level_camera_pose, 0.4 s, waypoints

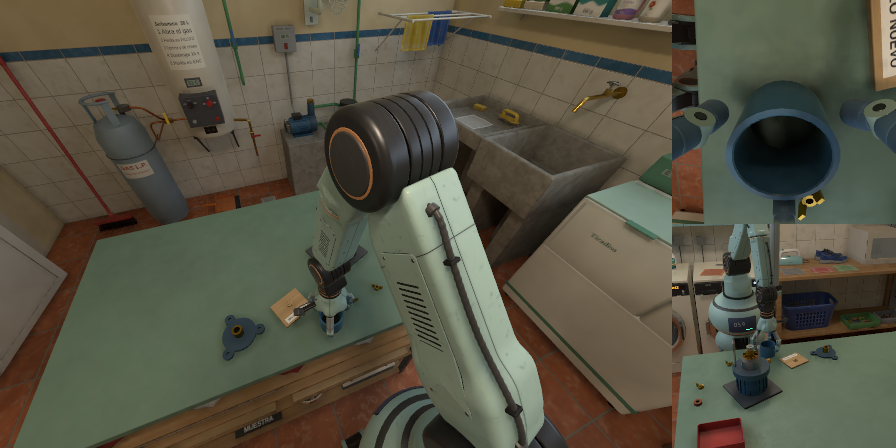R -14 707 320, 0 100 0, 1 0 100, 86, tips 0 -51 147, 44 25 146, -44 25 146. Base. Camera 1573, 0 71 70, 100 0 0
R496677330500600500501500600086t500500500i500500500m500500500 B500500500

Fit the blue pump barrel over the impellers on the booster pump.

R496677330500600500501500600071t500509499i493496500m506496500
